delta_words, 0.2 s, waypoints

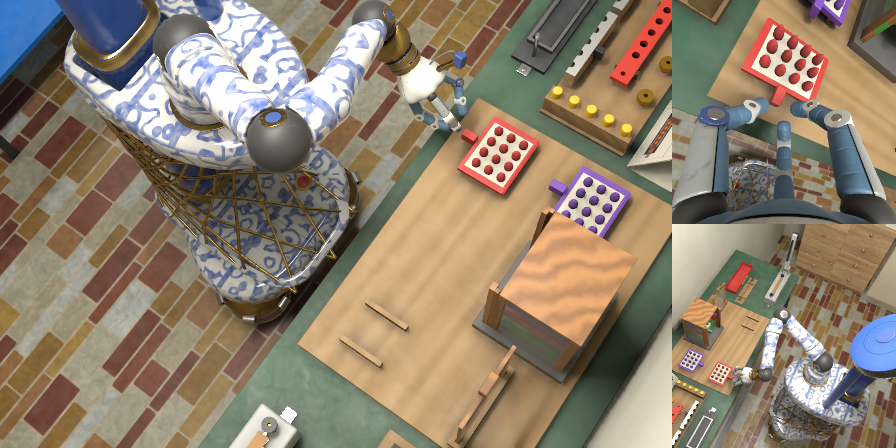R 61 1400 724, 53 75 -39, -59 0 -81, 26, tips 0 -28 147, 15 9 147, -15 8 147. Base. Camera 2305, -10 93 35, 99 11 0

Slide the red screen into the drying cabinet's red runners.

R right 5 down 10 near 4 open 1t500500500i500500500m500500500 B500500500
